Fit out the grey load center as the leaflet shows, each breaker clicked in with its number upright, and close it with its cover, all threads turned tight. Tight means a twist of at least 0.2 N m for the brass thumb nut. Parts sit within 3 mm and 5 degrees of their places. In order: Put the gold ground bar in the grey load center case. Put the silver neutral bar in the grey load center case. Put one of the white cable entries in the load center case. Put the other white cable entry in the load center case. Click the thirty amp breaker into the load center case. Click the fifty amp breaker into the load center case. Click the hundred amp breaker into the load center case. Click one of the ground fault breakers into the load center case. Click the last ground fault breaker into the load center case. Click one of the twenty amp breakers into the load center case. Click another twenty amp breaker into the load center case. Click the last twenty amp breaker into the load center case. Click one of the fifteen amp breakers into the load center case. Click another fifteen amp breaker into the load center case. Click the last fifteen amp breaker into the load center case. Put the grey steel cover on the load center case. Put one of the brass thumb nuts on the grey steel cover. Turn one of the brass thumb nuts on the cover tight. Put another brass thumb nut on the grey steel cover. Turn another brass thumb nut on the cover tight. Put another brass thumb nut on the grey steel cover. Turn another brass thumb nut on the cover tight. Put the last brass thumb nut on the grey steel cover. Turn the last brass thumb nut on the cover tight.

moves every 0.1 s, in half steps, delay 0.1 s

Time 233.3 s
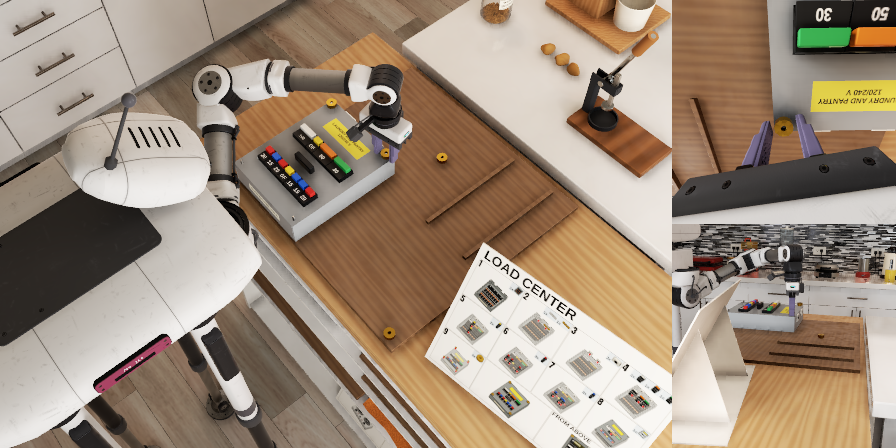C557 R508849519500600500417500555033e419802531

R500500500500376498500e500504502
R500500500498376498500e500502500
R500500500498376498500e500506502
R500498500500376500500e500496498
R500500500500376500500e500504502
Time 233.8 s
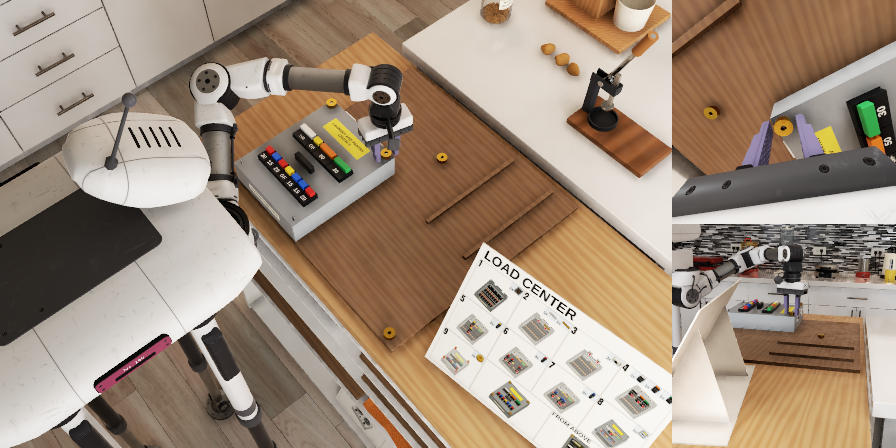C557 R508849519500600500413500451033e419801531

R500500500500376500500e500496498
R500500500500376498500e500504502
R500500500500376498500e498494498
R500500500500376500500e500504502
R500500502500376500500e500496498
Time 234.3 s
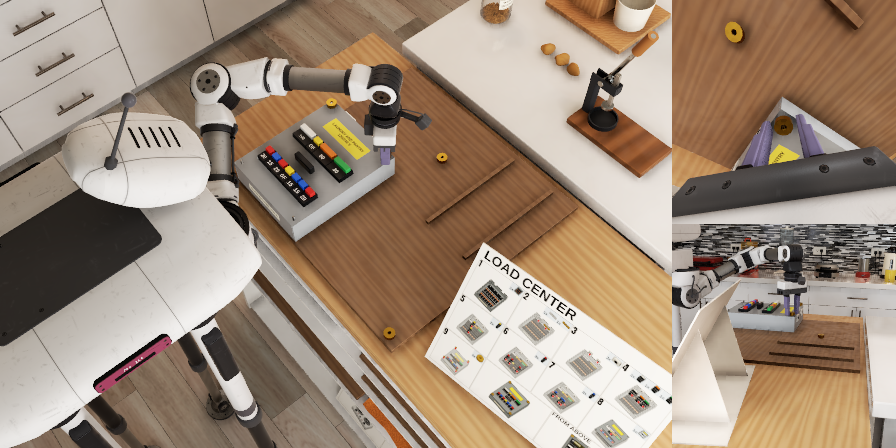C557 R508849519500600500502500400033e419801531

R502500500500376498500e500506502
R500500500500376498500e498494498
R500500500498376500500e500500500
R500500500500376500500e500496498
R500500500500376500500e502510504
